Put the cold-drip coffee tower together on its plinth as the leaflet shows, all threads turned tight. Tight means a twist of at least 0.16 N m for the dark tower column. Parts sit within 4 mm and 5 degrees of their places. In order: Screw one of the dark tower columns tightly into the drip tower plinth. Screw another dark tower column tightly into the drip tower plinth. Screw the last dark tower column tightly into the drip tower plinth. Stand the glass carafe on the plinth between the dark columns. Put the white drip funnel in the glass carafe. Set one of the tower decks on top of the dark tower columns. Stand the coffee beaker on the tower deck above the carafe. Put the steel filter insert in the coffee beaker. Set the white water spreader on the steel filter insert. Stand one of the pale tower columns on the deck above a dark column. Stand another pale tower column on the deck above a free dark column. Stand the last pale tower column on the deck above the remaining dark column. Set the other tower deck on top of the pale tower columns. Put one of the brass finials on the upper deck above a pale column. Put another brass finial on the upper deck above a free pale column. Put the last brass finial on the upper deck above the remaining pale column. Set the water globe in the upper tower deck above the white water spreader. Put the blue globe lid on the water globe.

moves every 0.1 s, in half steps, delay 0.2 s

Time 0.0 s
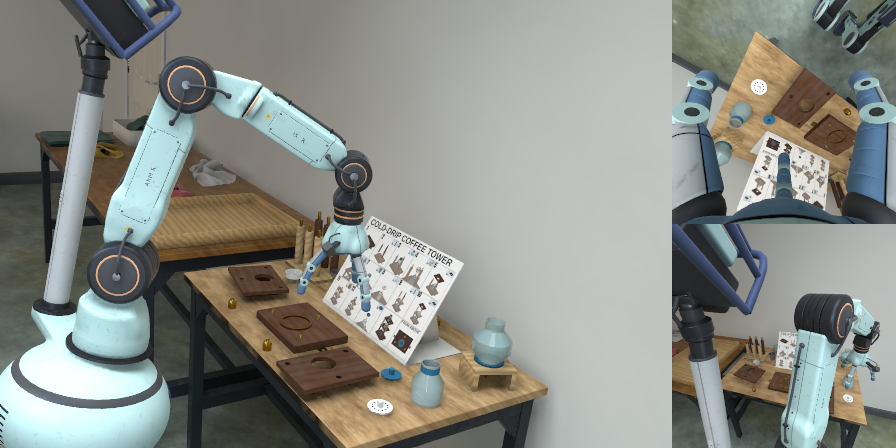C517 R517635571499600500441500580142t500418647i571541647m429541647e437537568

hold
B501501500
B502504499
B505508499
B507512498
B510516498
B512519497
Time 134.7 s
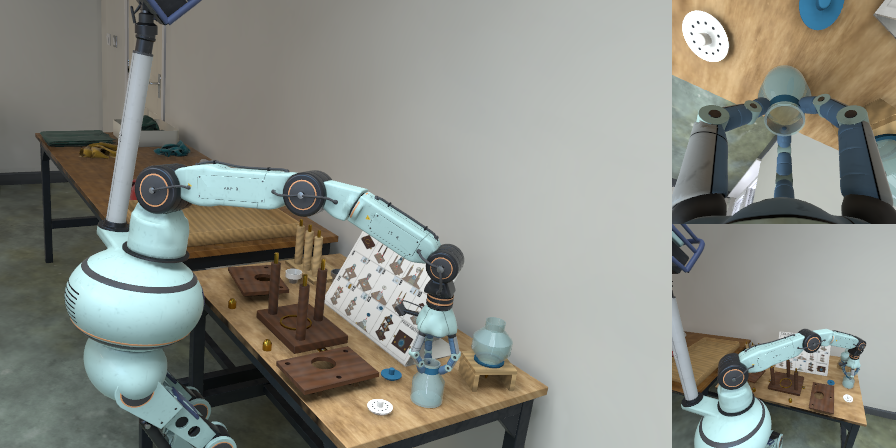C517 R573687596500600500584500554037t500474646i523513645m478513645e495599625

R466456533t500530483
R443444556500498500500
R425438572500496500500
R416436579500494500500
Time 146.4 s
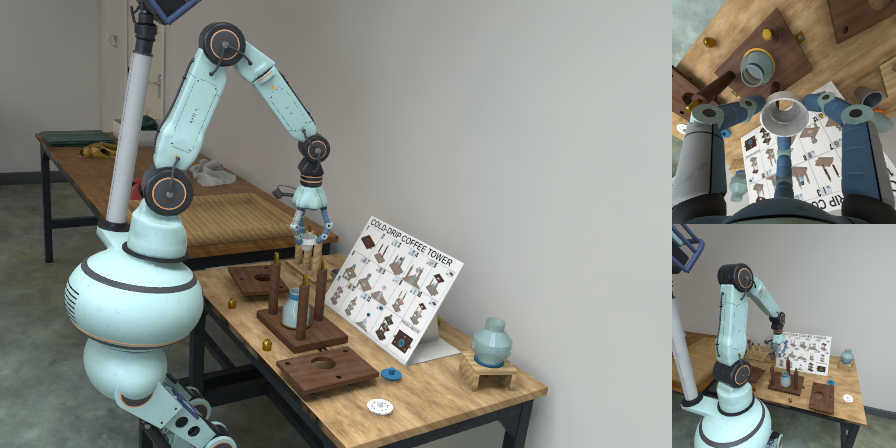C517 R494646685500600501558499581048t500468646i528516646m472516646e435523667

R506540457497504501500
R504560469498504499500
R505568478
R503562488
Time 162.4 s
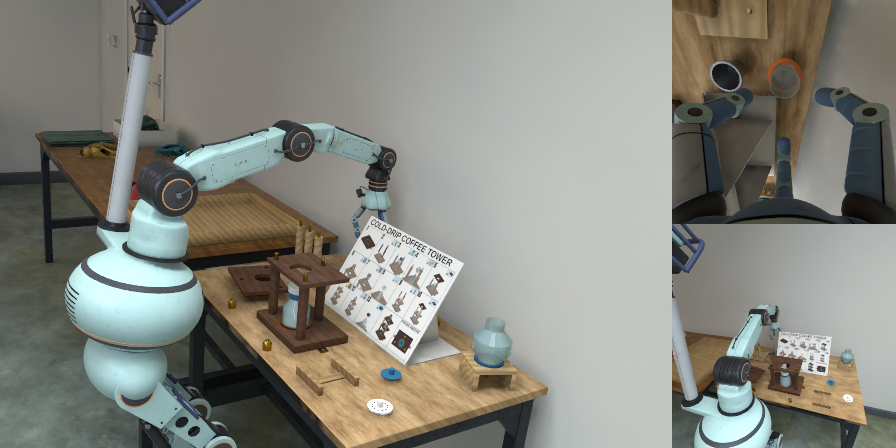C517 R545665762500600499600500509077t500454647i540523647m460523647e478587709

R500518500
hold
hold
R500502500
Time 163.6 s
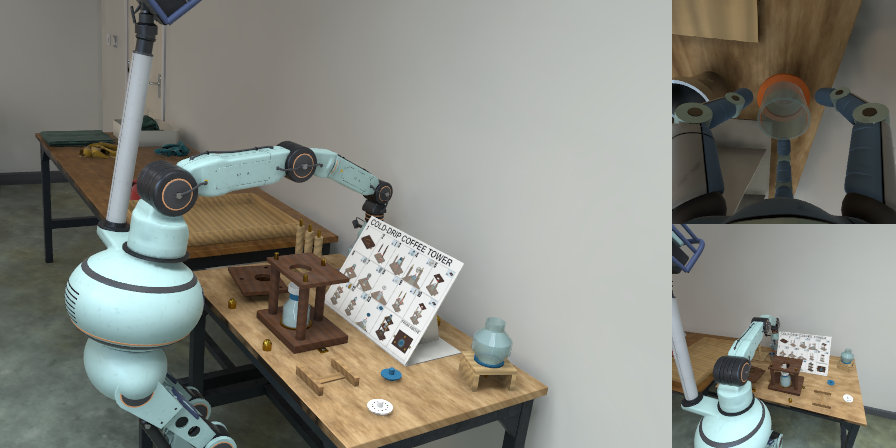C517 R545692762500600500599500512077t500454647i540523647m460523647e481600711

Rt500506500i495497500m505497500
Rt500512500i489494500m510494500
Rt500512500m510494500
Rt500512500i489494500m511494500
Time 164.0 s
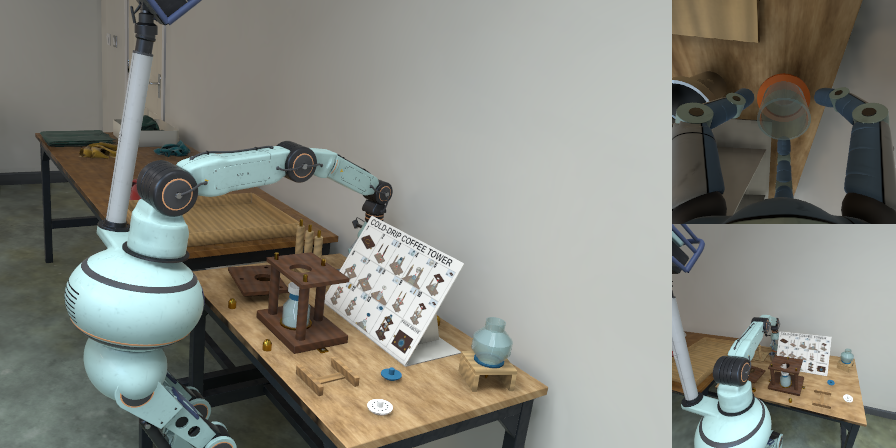C517 R545692762500600500599500512072t500457647i539522647m462522647e481600711

Rt500504499i496498499m504498499
Rt500508498i490494497m509494497
Rt500514495i483490493m517490493
Rt500516494i480488492m520488492
R500498500t500516494
R500492500
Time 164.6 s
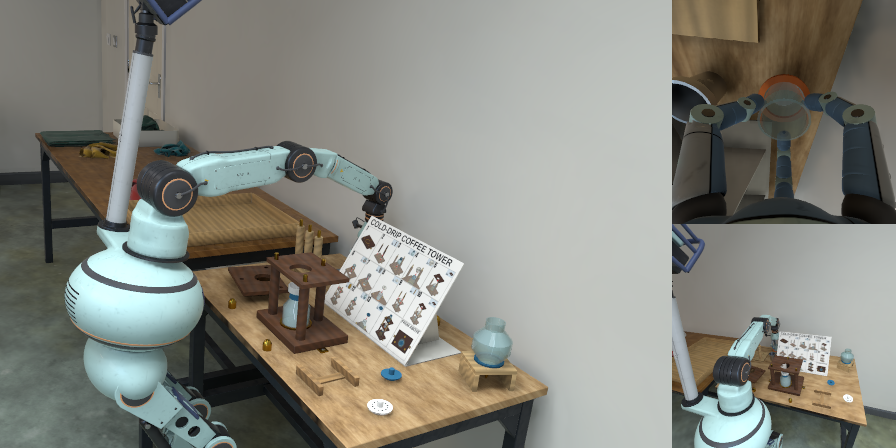C517 R545692762500600500599500512052t500467647i529517646m470517646e481600711

R500478500
R500444500
R500410500
R500384500
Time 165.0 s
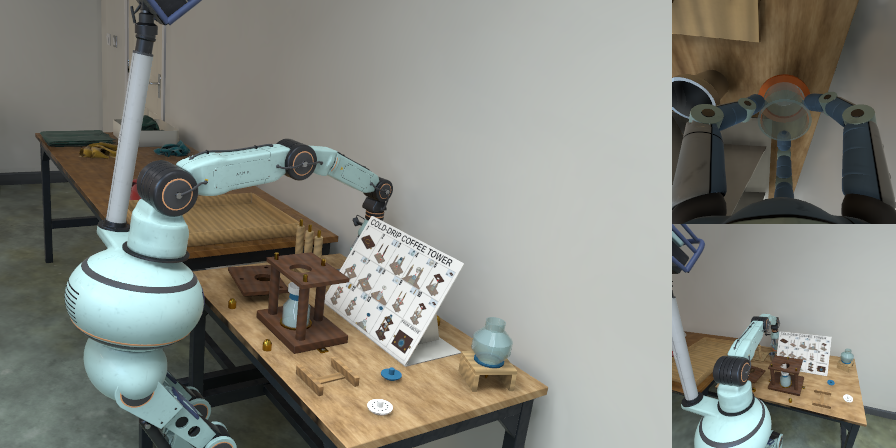C517 R545688762500600500599500512051t500468646i529517646m471517646e480598711

R498374499
R498368499
R499366497
R494370493
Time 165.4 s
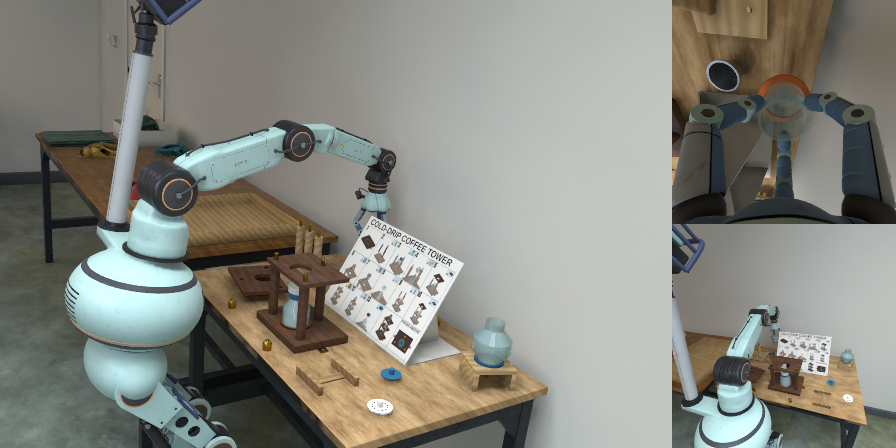C517 R545663762501600500599499512051t500468646i529517646m471517646e478585709

R489376489
R481386479
R470400468
R460424457499498502500
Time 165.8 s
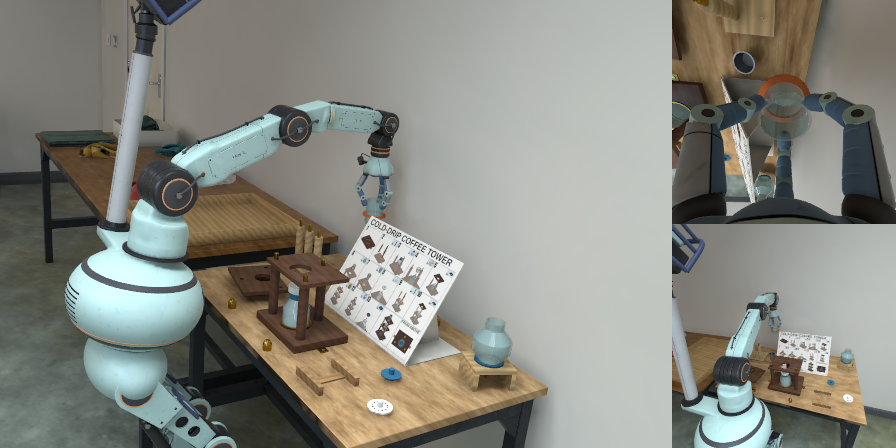C517 R544638761501600500599499513051t500468646i529517646m471517646e475574706

R453448447
R443472434
R432492421
R424508409
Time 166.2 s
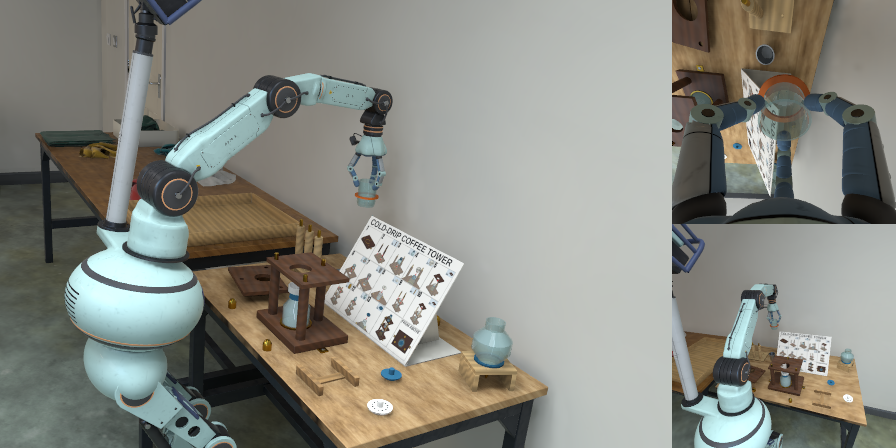C517 R535620750500600500599500513051t500468646i529517646m471517646e467555698

R422520399
R429526391499498502500
R437526384
R447526379
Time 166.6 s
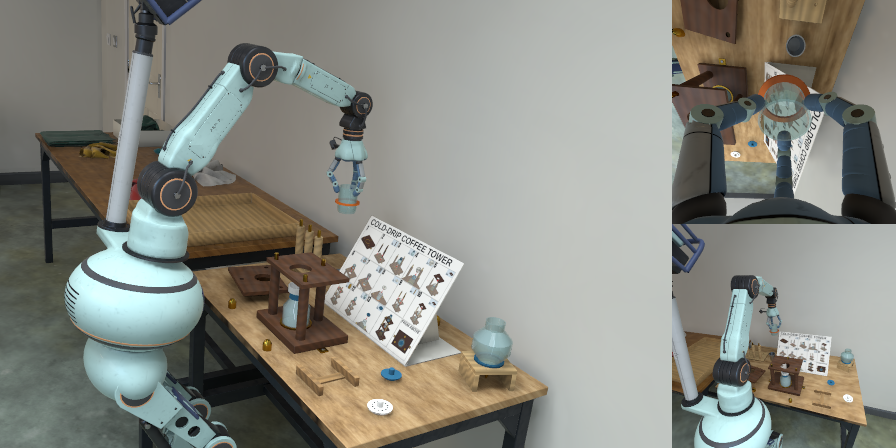C517 R519623729501600501599499514051t500468646i529517646m471517646e452535684

R457526377497500501500
R467526375
R476524372
R480526374
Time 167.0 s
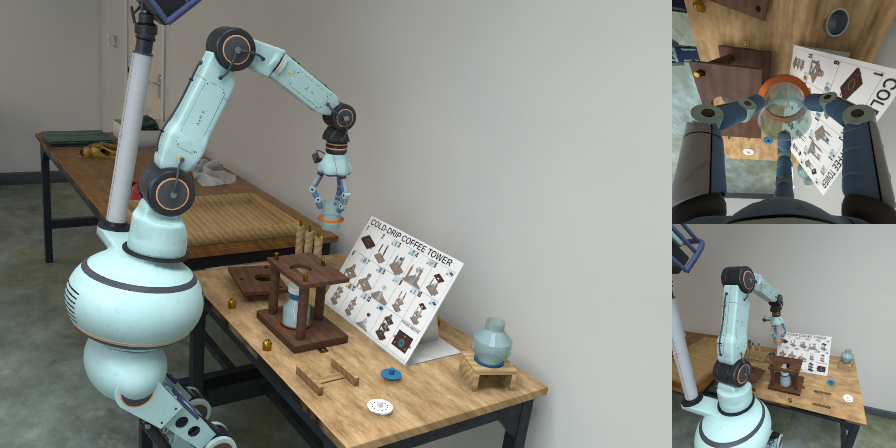C517 R509628702501600501599499514051t500468646i529517646m471517646e439525671

R482530379
R487530408
R492528438
R497516471
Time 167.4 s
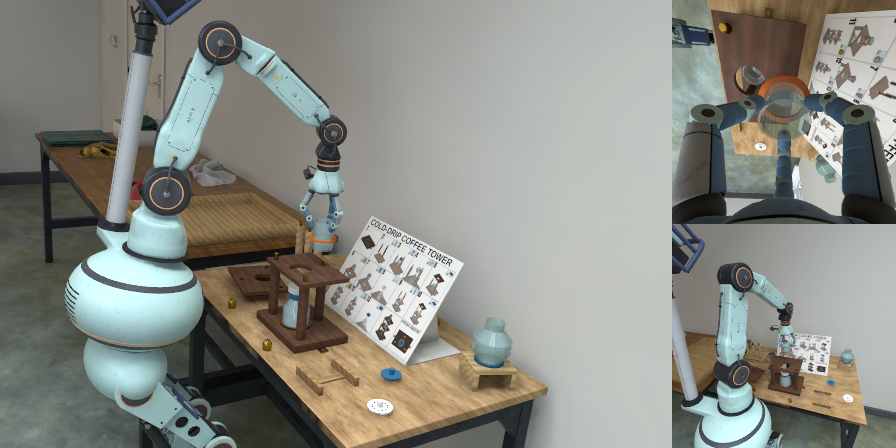C517 R504634676500600501599500514051t500468646i529517646m471517646e434522665

hold
hold
hold
R485502500
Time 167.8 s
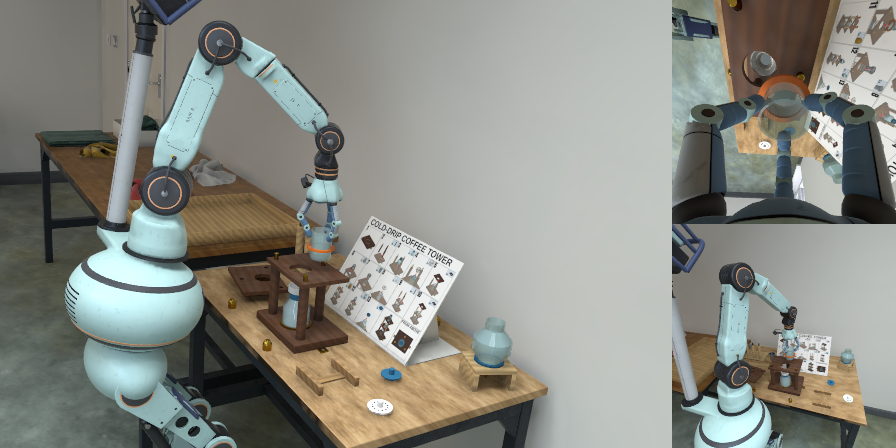C517 R504637670500600500599500514051t500468646i529517646m471517646e435522663

R466506498
R451510497
R448518495
R460522496
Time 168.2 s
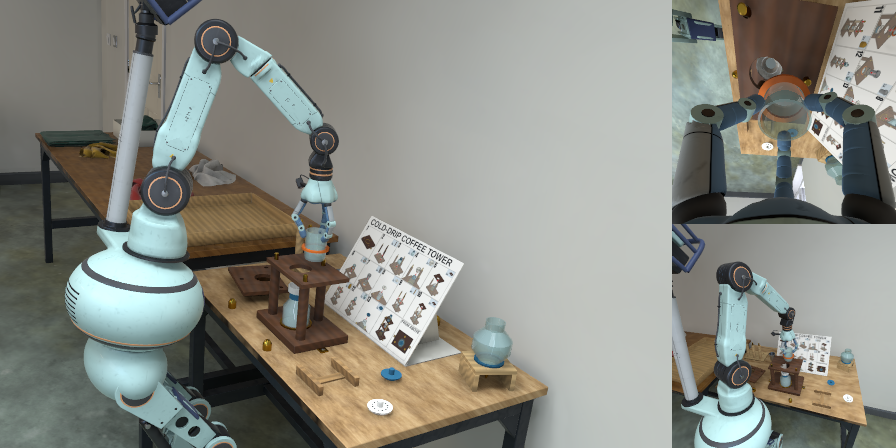C517 R501638670500600500599500514051t500468646i529517646m471517646e432521663

R477524499
R489522500
R498518499
R500522500
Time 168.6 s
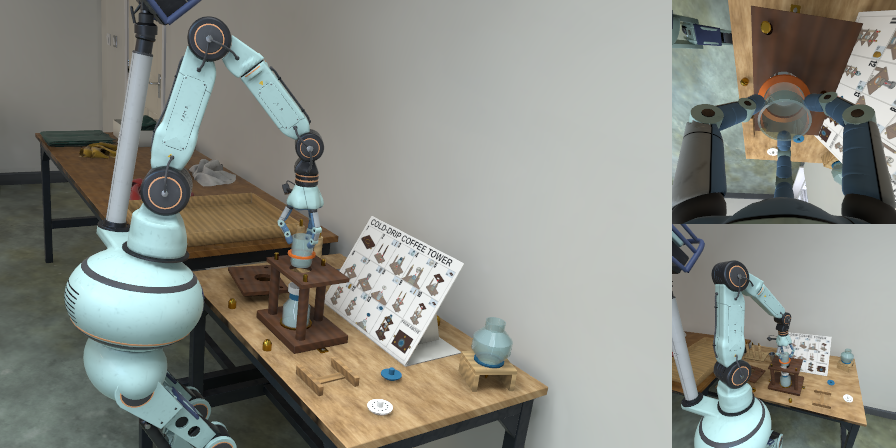C517 R492643669500600500599500514051t500468646i529517646m471517646e428520663

R500532500
R500536500
R500534500
R500520500
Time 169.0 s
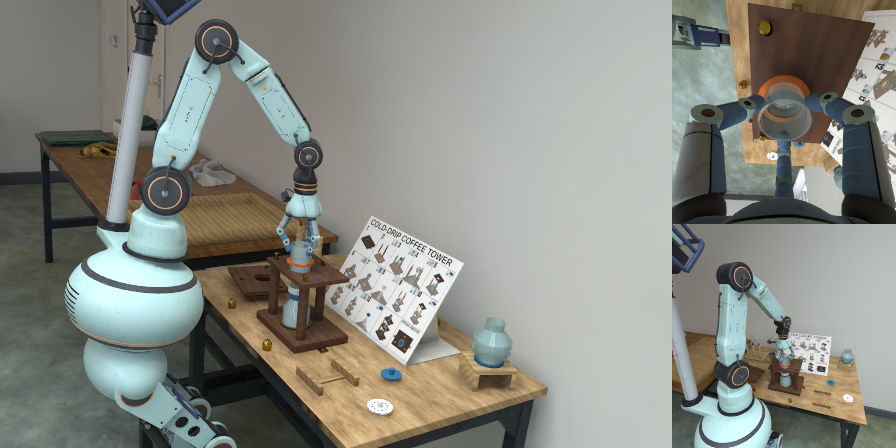C517 R491648669500600500599500514051t500468646i529517646m471517646e432521663

hold
hold
Rt500511497i485492495m515491495
R501500498t500504499i495497499m505497499
Rt500499500i501500500m499500500
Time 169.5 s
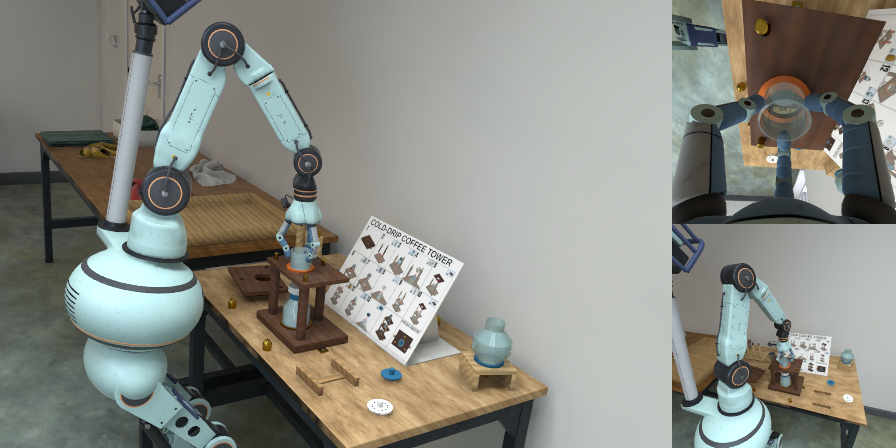C517 R492652669500600500599500514051t500468646i529517646m471517646e436523664

Rt500497500i503501500m497502500
Rt500495500i504502500m496502500
Rt500490500i508505500m492504500
Rt500492500i506504500m494503500
Rt500495500m496502500
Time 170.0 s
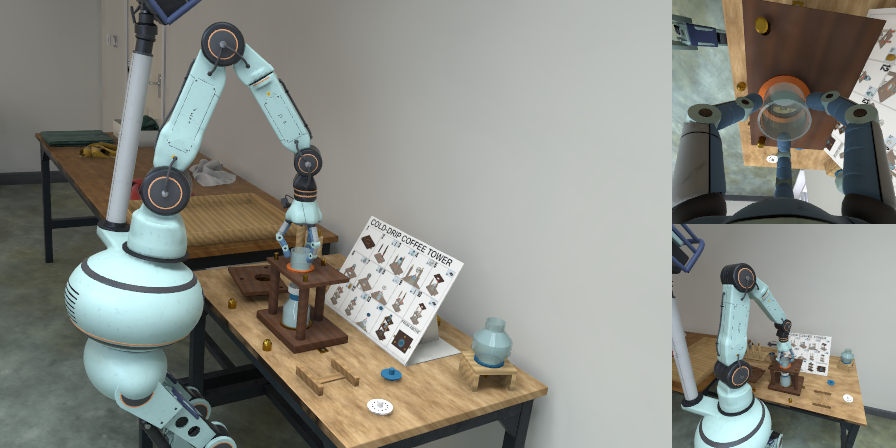C517 R492652669500600500599500514057t500464646i532518646m468519646e436523664

hold
R500486500t500496500i503502500m497502500
R499466502
R499456513
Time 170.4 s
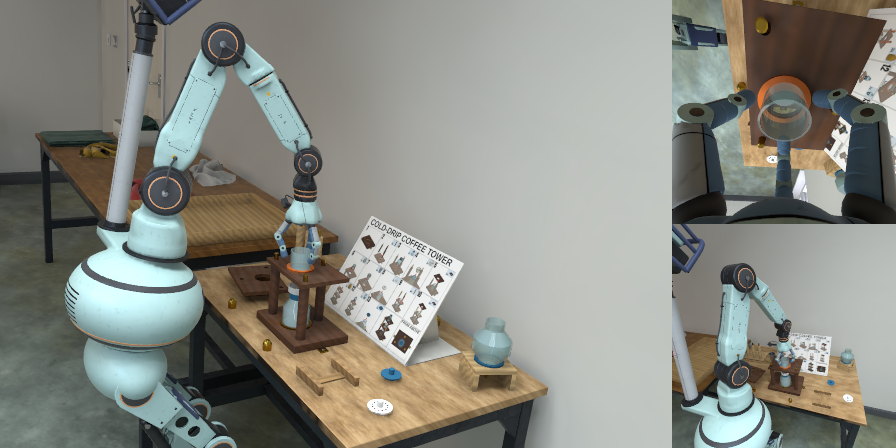C517 R492652669500600500599500514071t500457646i538522646m462522646e436523664

R497458532
R495468563500498500500
R492480595500496500500
R494492615500486500500
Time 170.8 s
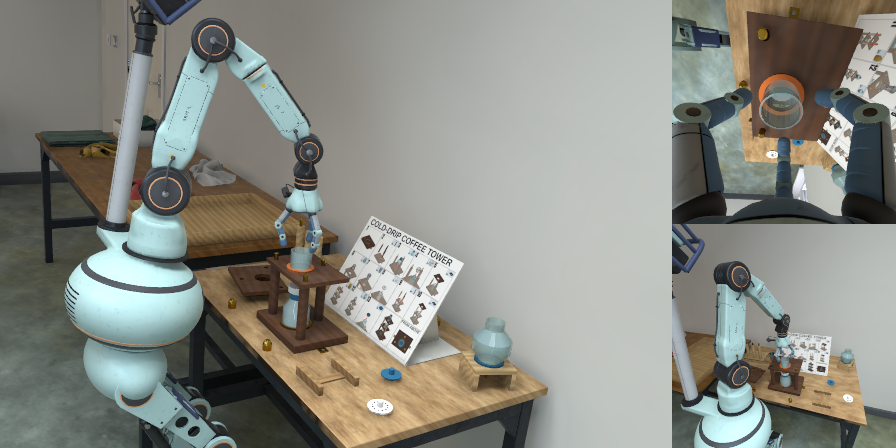C517 R491644672500600500599500514077t500453646i540523646m460523646e429521663

R495502622502470501500
R504508623502456501500
R513510623502446501500
R521512624502448501500
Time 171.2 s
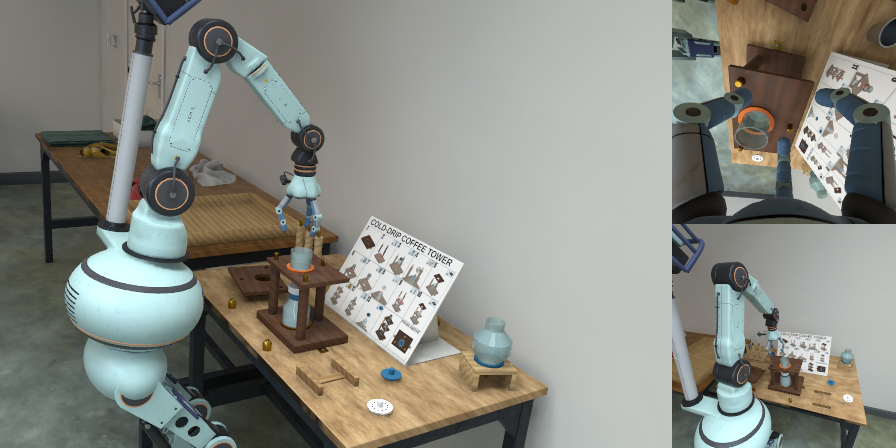C517 R490642692501600499597500522077t500453646i540523646m460523646e431521667

R526510622502460501500
R529510619502476501500
R531512616
R530516602
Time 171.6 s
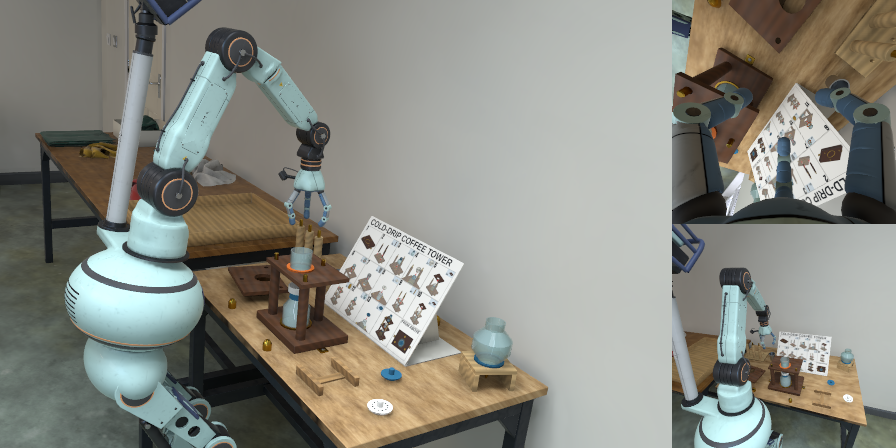C517 R492644718500600499583500555077t500453646i540524646m460523646e440527678

R530520587
R535530571
R538538558
R538548543
